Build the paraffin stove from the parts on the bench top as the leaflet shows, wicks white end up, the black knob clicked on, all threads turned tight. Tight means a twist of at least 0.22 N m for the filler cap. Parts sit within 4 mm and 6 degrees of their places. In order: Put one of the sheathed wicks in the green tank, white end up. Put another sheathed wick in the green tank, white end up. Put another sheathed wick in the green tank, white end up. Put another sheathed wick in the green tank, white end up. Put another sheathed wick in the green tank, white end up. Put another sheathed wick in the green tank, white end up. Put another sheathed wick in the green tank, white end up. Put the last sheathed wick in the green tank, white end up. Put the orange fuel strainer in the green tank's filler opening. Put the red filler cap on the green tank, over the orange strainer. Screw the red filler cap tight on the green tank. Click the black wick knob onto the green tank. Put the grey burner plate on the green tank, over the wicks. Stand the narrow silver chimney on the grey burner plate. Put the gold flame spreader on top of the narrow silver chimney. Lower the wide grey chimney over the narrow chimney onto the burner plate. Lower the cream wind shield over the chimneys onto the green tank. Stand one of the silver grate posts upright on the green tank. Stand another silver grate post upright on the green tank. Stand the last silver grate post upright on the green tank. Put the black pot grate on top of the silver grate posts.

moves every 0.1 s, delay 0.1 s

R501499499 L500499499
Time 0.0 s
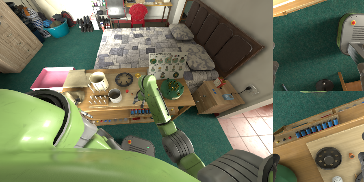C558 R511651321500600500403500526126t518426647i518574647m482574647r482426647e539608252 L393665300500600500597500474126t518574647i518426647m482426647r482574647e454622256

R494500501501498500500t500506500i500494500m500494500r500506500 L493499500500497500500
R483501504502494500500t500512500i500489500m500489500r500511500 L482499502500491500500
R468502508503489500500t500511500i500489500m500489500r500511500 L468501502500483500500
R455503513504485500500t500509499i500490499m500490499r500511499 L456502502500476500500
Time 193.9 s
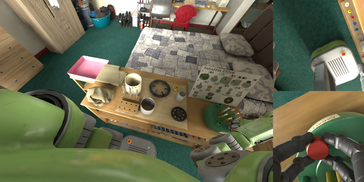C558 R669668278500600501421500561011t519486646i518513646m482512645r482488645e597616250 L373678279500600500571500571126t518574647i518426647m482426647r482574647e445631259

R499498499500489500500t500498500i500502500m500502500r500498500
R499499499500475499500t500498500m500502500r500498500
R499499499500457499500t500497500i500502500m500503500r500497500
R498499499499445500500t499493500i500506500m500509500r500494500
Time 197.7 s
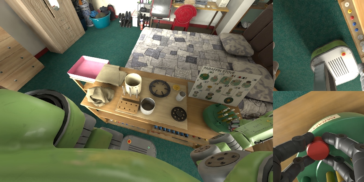C558 R669668278500600500421500561010t519487646i518513645m482512645r482487645e597616250 L373678279500600500571500571126t518574647i518426647m482426647r482574647e445631259

Rt500504498i500495498m500496498r500504499
R498497499500498500500t500499500i500501500m500501500r500498501
R498497499500492500500t499493500i500507501m500508501r500492501
R499497499500483500500t499492500i500509501m500510501r500491501
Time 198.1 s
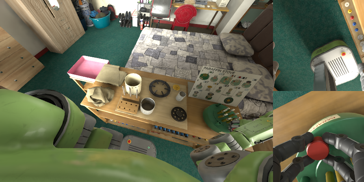C558 R668668278500600500420500560011t519486646i518513645m482513645r482487645e597616250 L373678279500600500571500571126t518574647i518426647m482426647r482574647e445631259

R499498499500466500500t499492500i500509501m500510501r500491501
R499499499500450500500t500496501i500505501m500505501r500496501
R499500499500442500500i500502500m500501500
R499500500500440500500
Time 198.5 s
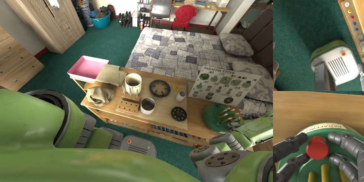C558 R669668278500600500400500507030t518477647i518523647m482523647r482477647e597615251 L373678280500600500571500571126t518574647i518426647m482426647r482574647e445631259

R499500499500440500500t500501500
R499499499500444500500
R499499499500465499500
R499499499500487499500
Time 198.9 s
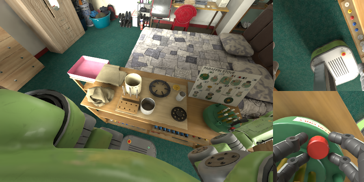C558 R669668278500600500427500431029t518477647i518523646m482523646r482477647e597612250 L373678280500600500571500571126t518574647i518426647m482426647r482574647e445631259

R499499499500498500500
hold
hold
hold
hold
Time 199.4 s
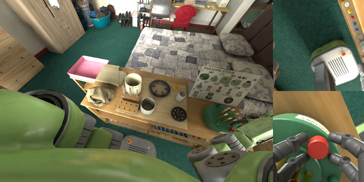C558 R669668278500600500431500428029t518478647i518523646m482523646r482477647e597612250 L373678280500600500571500571126t518574647i518426647m482426647r482574647e445631259

hold
R499500500
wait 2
R500499499
hold
Rt500506500i500495500m500496500r500506500
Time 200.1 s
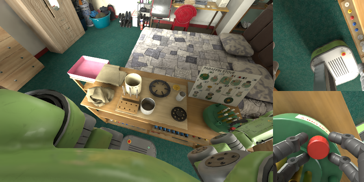C558 R669668278500600500431500428029t518478647i518523646m482523646r482477647e597612250 L373678280500600500571500571126t518574647i518426647m482426647r482574647e445631259

hold
Rt500505500m500496500r500506500
Rt500505500i500495500m500496500r500506500
Ri500495500m500496500r500504500
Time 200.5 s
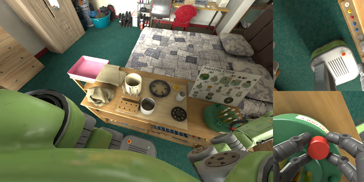C558 R669668278500600500431500428020t518483647i518519646m482519646r482483647e597612250 L373678280500600500571500571126t518574647i518426647m482426647r482574647e445631259

Rt500501499m500496500
Rt500503498i500497499m500497499r500504498
Rt500507497i500492497m500493497r500509496
R499499499501511500500m500493497r500510496
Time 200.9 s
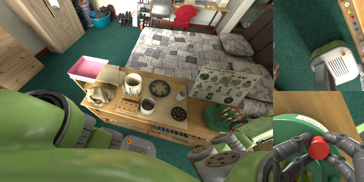C558 R669668278500600500431500428015t518484647i518516647m482515646r482486647e597612250 L373678280500600500571500571126t518574647i518426647m482426647r482574647e445631259

R499499499501530500500t500507498i500492497
R499499499500544500500
R498499499500549500500t500506498i500492497m500494498
R498498499500550500500t500507498i500491497m500493498r500509497
